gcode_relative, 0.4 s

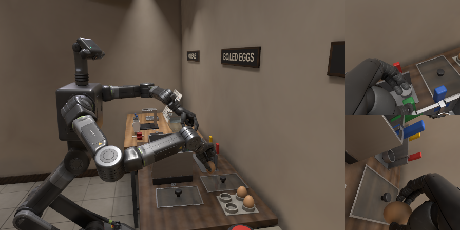R 582 -315 887, 46 -6 -89, 31 94 10, 34, tips 16 21 124, 24 71 125, 6 69 125, -10 42 56, -22 42 51. L 545 -79 973, 0 -43 -90, -100 -2 1, 22, tips 14 -29 125, 23 -66 125, 6 -65 126, -10 -42 58, -22 -41 53. Base. Camera 289 -1274 1368, 13 96 -24, 99 -14 -2

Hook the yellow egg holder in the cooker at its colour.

T1 G91 G1 X-46.6 Y63.4 Z53.5 A-0.3 B0.3 C3.6 S18.8
T2 G91 G1 X49.9 Y47.8 Z-0.2 A-0.9 B0.0 C0.0 S28.4
T2 M100 (thumb) 1.0 4.2 0.0
T2 M100 (index) 0.0 -4.1 0.0
T2 M100 (middle) 1.0 -4.2 0.0
T2 M100 (ring) 0.2 1.1 5.2
T2 M100 (little) 0.2 1.0 4.2
